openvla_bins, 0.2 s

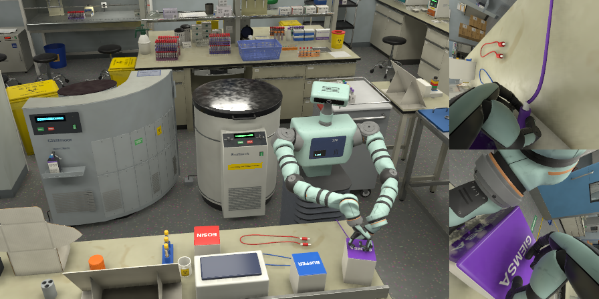R 565 426 1794, -28 95 14, 93 30 -21, 20, tips 14 17 91, 14 62 91, 5 37 62. L 592 487 1923, 5 100 7, 91 -2 -40, 2, tips 19 -28 90, 16 -48 90, 5 -38 52. Base. Camera 1427, -1 -87 -50

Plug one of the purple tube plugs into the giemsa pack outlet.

128 128 128 128 128 128 72 128 128 128 128 128 128 128 128 128 127 129 126 130 135 132 0 128 128 128 128 128 128 128 128 128 128 128 128
